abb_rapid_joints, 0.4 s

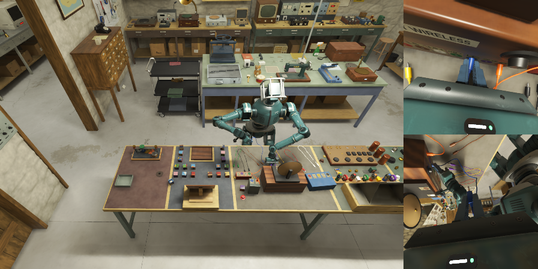R joints 95 64 -76 99 -43 91 112, 398 -212 1128, -23 66 -71, -94 -34 -2, 11. L joints 95 7 -123 95 -128 61 106, 521 -2 854, 57 -1 -82, -2 -100 0, 11. Torso joints 393. Base. Camera 1689 -624 2500, -71 -1 -71, 0 100 -2
T_ROB_R: MoveAbsJ [94.6,64.3,-76.1,99.0,-42.9,91.4,112.5], vmax, fine, tool0;
T_ROB_R: g_MoveTo 11.5;
T_ROB_L: MoveAbsJ [95.1,7.0,-122.9,94.5,-127.7,60.8,105.8], vmax, fine, tool0;
T_ROB_L: g_MoveTo 11.1;
Set_torso [393.2];
Set_base [0.0,0.0,0.0];

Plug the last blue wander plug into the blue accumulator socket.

T_ROB_R: MoveAbsJ [94.5,64.5,-76.1,99.2,-42.9,91.3,112.4], vmax, fine, tool0;
T_ROB_R: g_MoveTo 0.0;
T_ROB_L: MoveAbsJ [95.3,7.1,-122.9,95.1,-127.7,61.1,106.1], vmax, fine, tool0;
T_ROB_L: g_MoveTo 22.1;
Set_base [-0.2,0.0,0.0];
